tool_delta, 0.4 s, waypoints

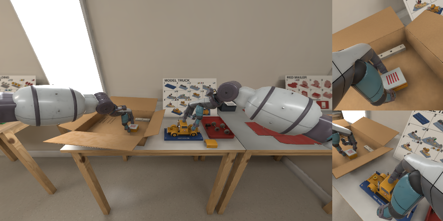R 123 356 526, -37 90 -22, -38 6 92, 46, tips 22 13 154, 21 103 155, 8 54 93. L -229 443 613, 18 98 -2, -10 0 -99, 24, tips 21 -27 153, 22 -88 155, 9 -54 81. Base. Head 0 28. Camera 470, 0 47 88, 100 0 0

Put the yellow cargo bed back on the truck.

R496500508502499502502t500500500i499501499m500501500 L510499447500500500486t502476495i503524494m500499497 B500500500 E501500
